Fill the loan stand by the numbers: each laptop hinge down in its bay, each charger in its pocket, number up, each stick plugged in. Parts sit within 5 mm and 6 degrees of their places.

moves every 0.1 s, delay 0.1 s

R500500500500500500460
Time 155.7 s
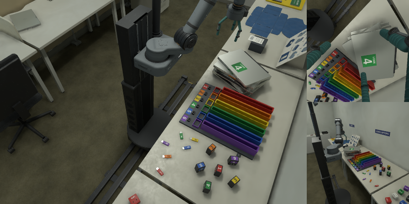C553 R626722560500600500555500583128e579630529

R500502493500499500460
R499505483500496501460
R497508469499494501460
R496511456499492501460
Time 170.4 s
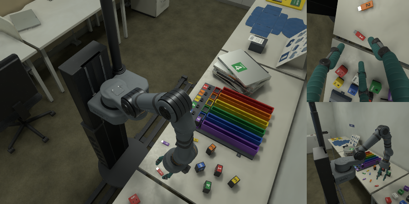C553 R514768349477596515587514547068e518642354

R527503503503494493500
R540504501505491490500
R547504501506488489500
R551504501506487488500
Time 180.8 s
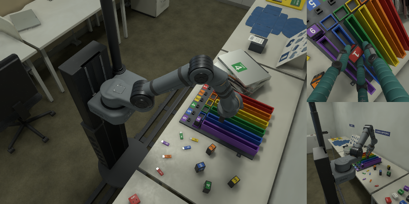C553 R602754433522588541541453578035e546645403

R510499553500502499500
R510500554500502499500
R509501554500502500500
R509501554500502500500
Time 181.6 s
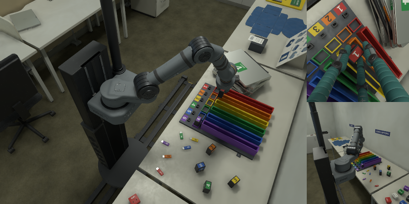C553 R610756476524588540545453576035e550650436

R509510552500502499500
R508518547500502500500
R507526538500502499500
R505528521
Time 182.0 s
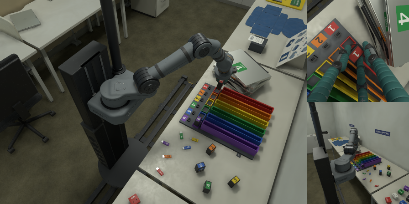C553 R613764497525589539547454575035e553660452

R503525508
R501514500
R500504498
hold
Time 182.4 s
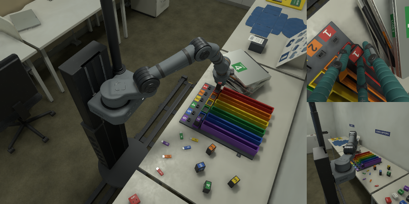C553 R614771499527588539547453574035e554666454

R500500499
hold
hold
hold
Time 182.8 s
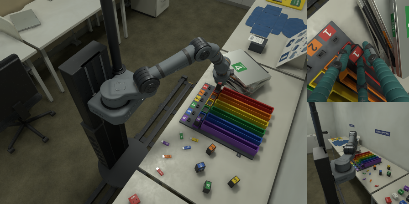C553 R614771499526588539547453574035e555666454

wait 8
R498503499
R497506499
R498510499
R499512500500500501500
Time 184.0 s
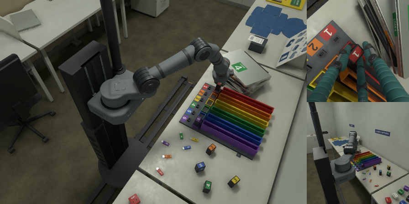C553 R613774498526588539547453574035e555667453

R500514500
R500514500
R500508500
hold
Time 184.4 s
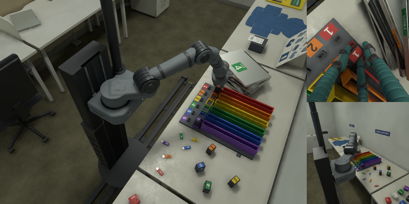C553 R613779499526588539548453574035e556672454

hold
hold
R500500500
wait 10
R500500500500500500510
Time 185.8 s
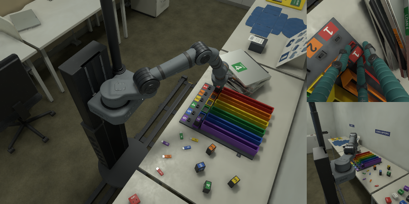C553 R613779498526588539548453575035e556672454

R500500500500500500508
hold
hold
hold
hold
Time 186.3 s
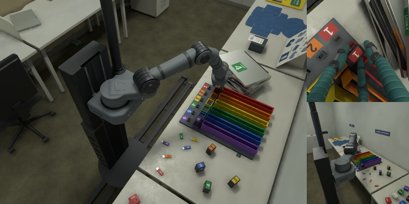C553 R613779499526588539548453575043e556672454

R499488498
R498477494499499500500
R498473484497495499500
R497477474496491500500
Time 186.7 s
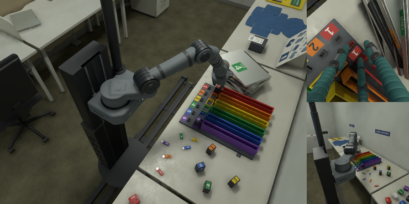C553 R613773497525589538546454576043e555665451

R497487465494487501500
R497496460492485500500
R497500459492484500500
R496501459492483501500
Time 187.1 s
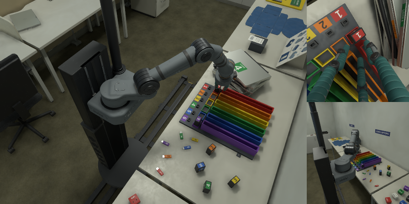C553 R611768479518593533527463589043e555661442

R497501457491483501500
R497501458491484500500
R498500458492484500500
R497500458492483500500
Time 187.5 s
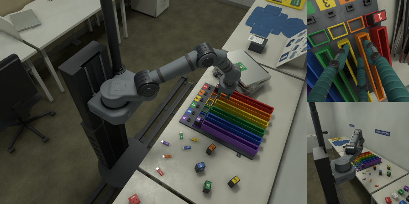C553 R610768463511596526506473596043e557660433

R497501457491483500500
R497500457491484501500
R498500458492484501500
R497501458492484500500
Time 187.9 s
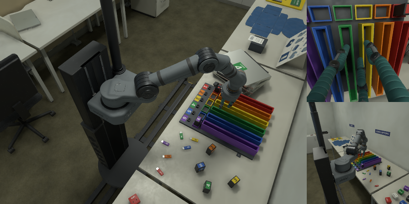C553 R609768444505599516482485597043e558661426

R497501458491484500500
R498500459491483500500
R498500459492484500500
R498500459492484500500
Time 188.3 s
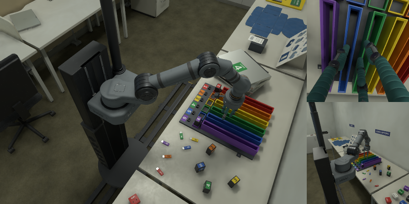C553 R607768424502600504455498589043e558660419

R498500458491484500500
R498500459491484500500
R497500458491483500500
R498500458491483500500
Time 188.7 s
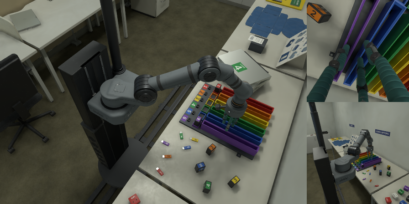C553 R607768407503600493437507577043e557659412

R498500458492484500500
R498501458492484500500
R498502458491484500500
R498502458491484500500
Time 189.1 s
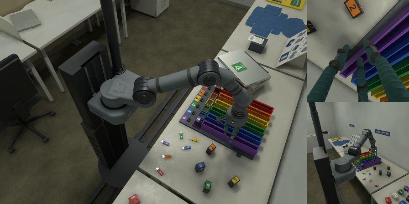C553 R605769389506598482419515557043e555658405

R499502458491484500500
R499503458491484500500
R498504458491483500500
R498504459492484500500
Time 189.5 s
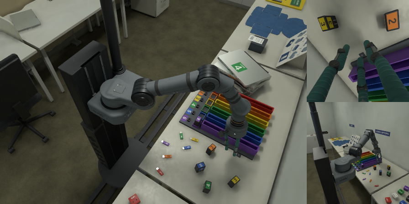C553 R605770368513595471407522529043e554659397

R499504459492484500500
R499504459491484500500
R499504459491484500500
R499504462492485500500
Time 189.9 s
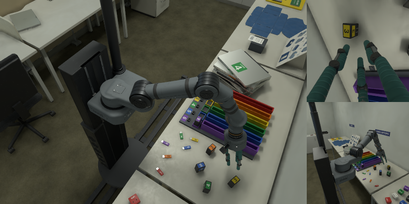C553 R604772352520591464403523506043e552660387

R499503470494488500500
R499501479496492500500
R500500490
R500500498499499499500
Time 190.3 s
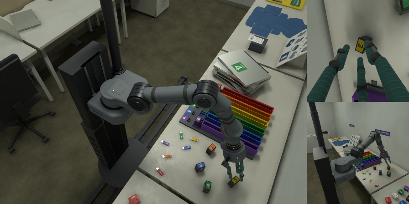C553 R603773341525589461403523489043e550661381

R501500500
hold
R501501499500500500524
R502510496
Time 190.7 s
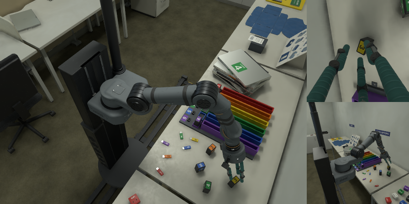C553 R604773340526588461404523488043e550662381

R505518492
R506521490
R506518493500499500500
R504510497
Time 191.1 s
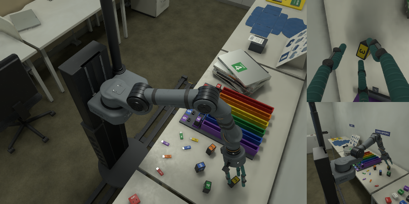C553 R606781337526588461403523488067e552670378

R502502499
hold
R500500499
R500500500500500500460
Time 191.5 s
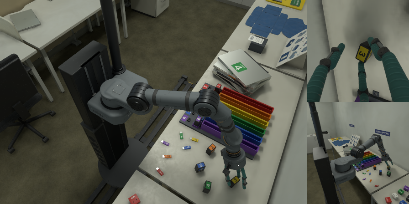C553 R606782337526588461404523487067e552671378

R500500500500500500460
R500500500500500500460
R500500500500500500460
R500500500500500500490
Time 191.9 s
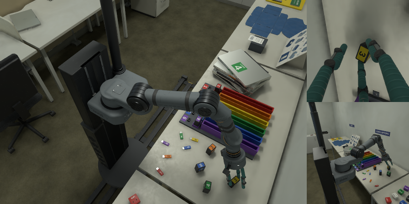C553 R606782337526588461404523487053e552671378

R500500500500500500490
R500500500500500500490
hold
hold
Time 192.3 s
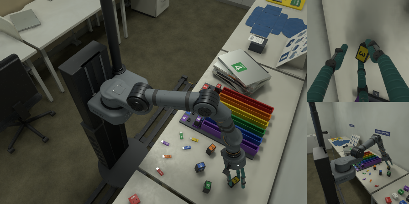C553 R606782337526588461404523487052e552671378

hold
R500487501
R500474504
R498466516500499500500
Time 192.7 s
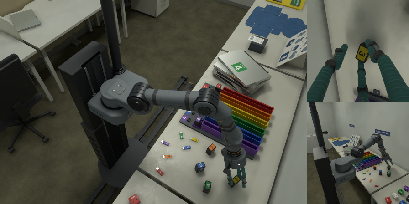C553 R606775338527588461404523487052e551666379

R497464530500497500500
R497466541500496500500
R497472546500496501500
R497476549500496501500
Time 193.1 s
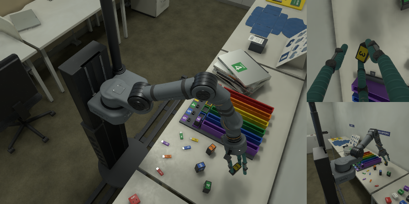C553 R605762353529588463405524482052e547652390

R496479550500496501500
R496482553500496500500
R496486554500495500500
R496491555500495501500
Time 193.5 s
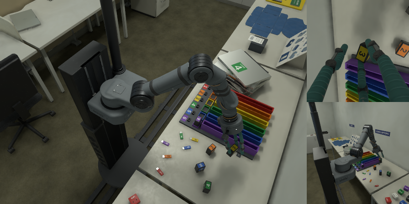C553 R604754375532588464406524476052e544643403

R496496554500496501500
R496499554500496500500
R497499554501496500500
R496500554501495500500
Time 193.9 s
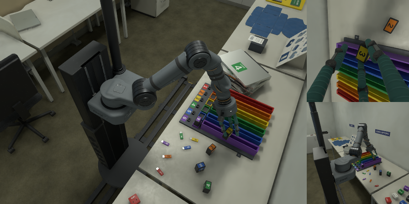C553 R602753402534588467408524469052e542641418

R496501554500495500500
R496501554500496500500
R496501554500496501500
R496501554500495500500
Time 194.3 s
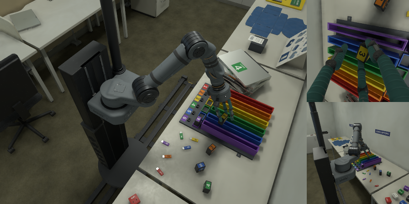C553 R601753422535588469410523464052e541641433

R497503554500495500500
R497505553500496500500
R497506555501495500500
R496508554501495500500
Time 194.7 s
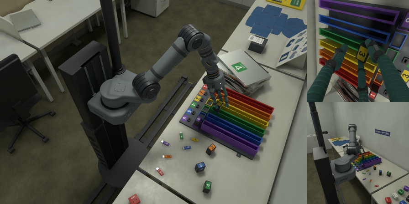C553 R600755446538588471413523457052e540644449

R496510552500496500500
R497519546500496499500
R498527538500496499500
R499529522
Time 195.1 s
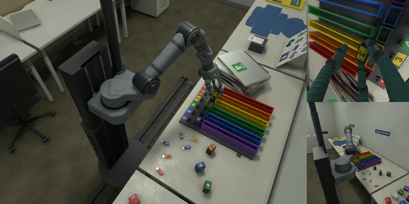C553 R598765468540588473415523452052e540652463

R499526508501499500500
R499515501
hold
hold
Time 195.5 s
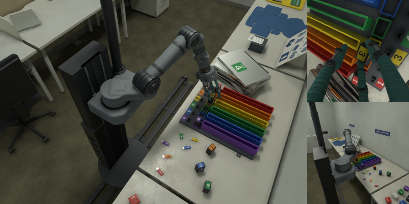C553 R598771468540588474416524452052e541658466

hold
R499503500
R498506500499500501500
R499509501
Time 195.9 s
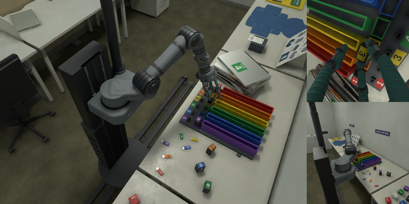C553 R597772468539588473416523452052e542659466

R499511501
R500514500
R500514500
R500509499
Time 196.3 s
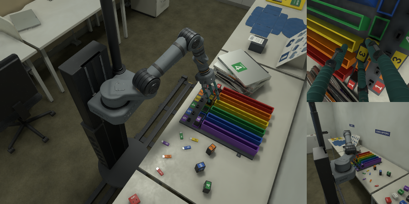C553 R597778469539588473416523452052e543663468

R500503500
hold
hold
R499500500500500500516
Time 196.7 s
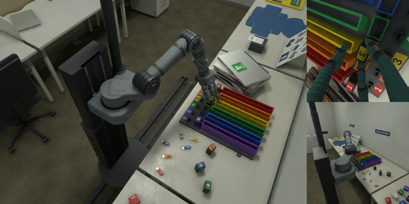C553 R597779469539588473416523452052e543664468

hold
hold
hold
hold
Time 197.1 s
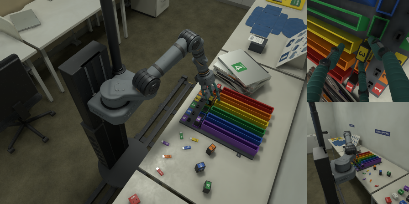C553 R597779469539588473416523452068e543664468

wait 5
R501500501
hold
hold
hold
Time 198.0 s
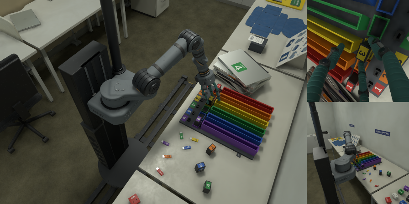C553 R597779469539588473416523451068e543664468

R499487500
R497475498
R494473487500502500500e494473492
R492478473500503500500
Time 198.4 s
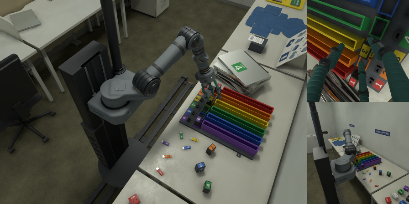C553 R595769465539588473415523453068e541657466

R492487459500504500500
R492496449500505500500
R491500445500506501500
R490501447500506501500
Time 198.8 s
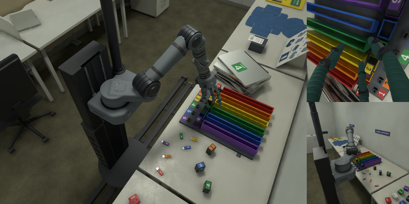C553 R592767446537588471412523458068e541650452

R490501447499506500500
R491501447500505500500
R491501446500505501500
R490502445500506501500
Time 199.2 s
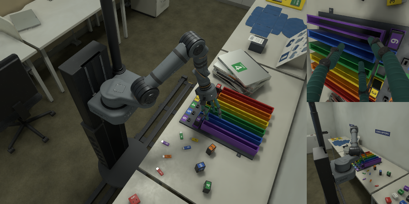C553 R587767420534588468409523467068e542648436

R490505447500506500500
R491507447500505500500
R491509447500505500500
R491509450500505500500
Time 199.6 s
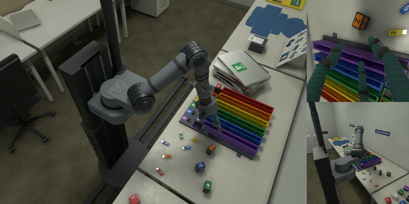C553 R583771397532588465406523474068e542649419

R493508459500505500500
R495506471
R498503486500501500500
R499501496
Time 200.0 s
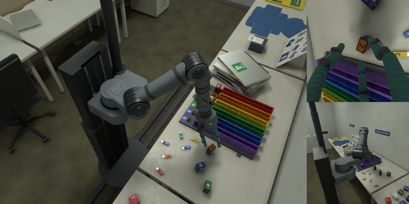C553 R582773386530588464405523478068e541651409

hold
hold
R503510496499501500500
R506519492
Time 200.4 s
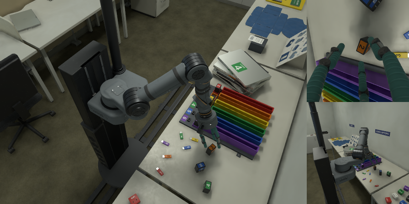C553 R582776385530588463405523478068e542653409

R507522491
R506519493
R503511497
hold
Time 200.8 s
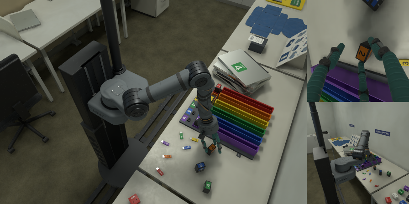C553 R584782383530588463405523479068e545661407

hold
hold
R500500500500500500460
R500500500500500500460
R500500500500500500460
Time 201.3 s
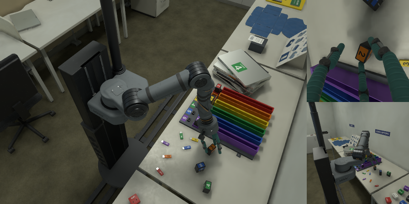C553 R584782383530588463405523478066e545661407

R500500500500500500460
R500500500500500500460
R500500500500500500490
R500500500500500500490
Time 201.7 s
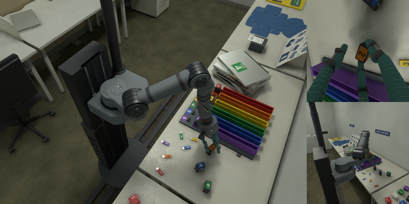C553 R584782383530588463405523478053e545661407

R500500500500500500490
hold
hold
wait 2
R500488501
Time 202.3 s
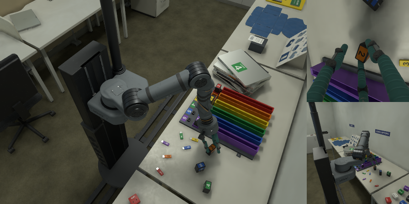C553 R584782383530588463405523478052e545661407

R500475503
R502466513500499500500
R505462525500498500500
R508464535499497500500
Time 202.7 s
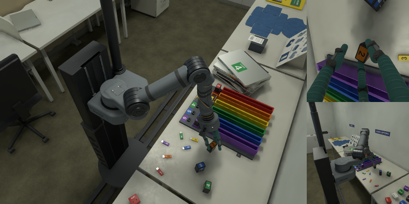C553 R585771386531588464406524477052e541649410

R510469541499496500500
R510475544499496500500
R510479546499496500500
R511483548500496500500
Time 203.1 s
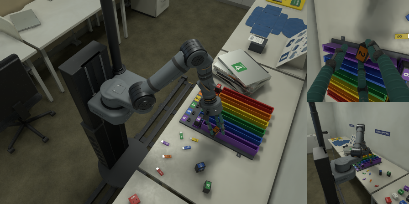C553 R589758404533588465407523471052e539640424

R511488549500496500500
R511494550500496500500
R511497551499496499500
R511499551500495499500
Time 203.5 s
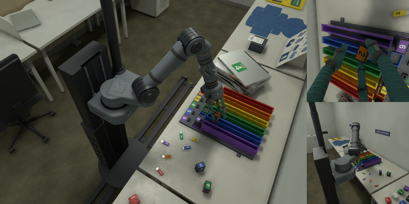C553 R594754426534588467409523466052e539640439

R511500551500495499500
R511501550500496500500
R512502550500496499500
R512504550500496499500
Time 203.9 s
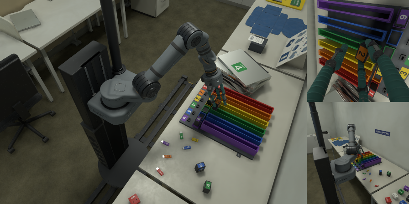C553 R599754448536588469411523460052e539645453

R511506551500495499500
R511508551501495499500
R511512549501496499500
R509521541500496500500
